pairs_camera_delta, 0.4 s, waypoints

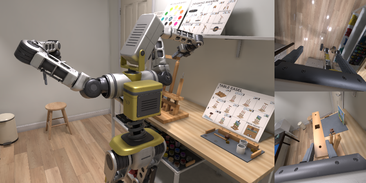R 280 -252 1367, -55 36 75, 82 7 57, 36. L -479 -60 1120, -3 96 29, 84 -13 52, 110. Base. Camera 612, 3 -96 -29

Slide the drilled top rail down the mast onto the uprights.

R: position x=-1 y=+0 z=+1 rotation rx=+0.1 ry=+0.0 rz=+0.0 grip=-36 | L: position x=-1 y=+0 z=+1 rotation rx=-0.1 ry=+0.0 rz=-0.1 | base forward=-9 left=+0 turn_left=+0.0
